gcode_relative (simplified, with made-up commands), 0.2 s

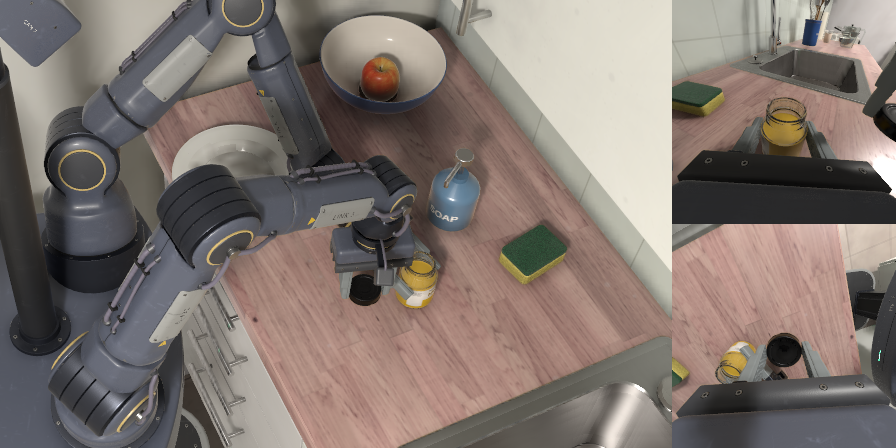R 447 -66 108, 0 0 -100, -100 2 0, 50. L 549 -21 48, 58 -75 -33, -79 -61 0, 59. Camera 98 -969 1445, 19 60 -78, 98 -20 9

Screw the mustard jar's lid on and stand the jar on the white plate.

T1 G91 G1 X24.2 Y10.6 Z15.6 A0.0 B0.1 C17.7 S39.8
T2 G91 G1 X0.0 Y0.0 Z0.0 A0.0 B0.0 C0.0 S49.5
